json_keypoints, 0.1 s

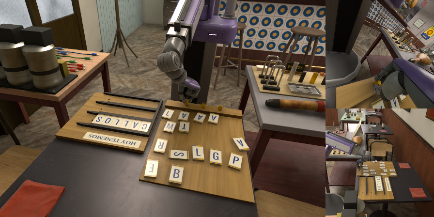R 435 57 54, -1 0 -100, -71 71 0, 8, tips 15 36 121, 24 59 122, 7 60 123, -8 28 64, -17 31 56. Base. Camera 1223 161 545, -80 -21 -57, -28 96 3
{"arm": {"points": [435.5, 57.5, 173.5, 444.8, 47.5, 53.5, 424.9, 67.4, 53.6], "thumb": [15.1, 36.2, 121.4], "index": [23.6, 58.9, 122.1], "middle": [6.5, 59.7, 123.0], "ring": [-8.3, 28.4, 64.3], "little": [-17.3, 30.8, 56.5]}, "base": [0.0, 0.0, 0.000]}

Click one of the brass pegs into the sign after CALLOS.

{"arm": {"points": [436.0, 58.1, 178.9, 442.4, 50.9, 58.9, 428.2, 65.0, 59.0], "thumb": [15.4, 49.9, 116.4], "index": [22.6, 53.7, 120.7], "middle": [6.0, 51.0, 119.3], "ring": [-8.2, 28.4, 63.6], "little": [-16.6, 30.9, 57.1]}, "base": [0.0, -0.2, 0.000]}
